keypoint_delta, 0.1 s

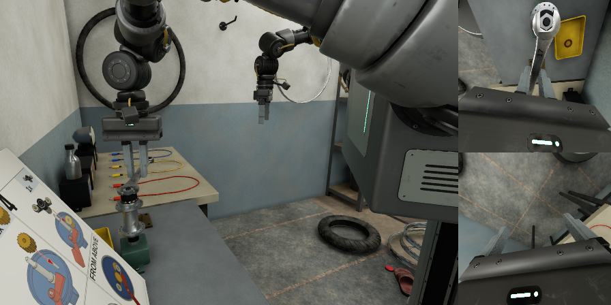R 145 138 1045, 0 100 0, -29 0 -96, 110. L -200 186 527, 0 100 0, -100 0 -10, 17. Camera 1146, 0 26 97, 100 -1 0

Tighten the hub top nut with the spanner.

R501499500499501499499501499 L509499501518501503484500496
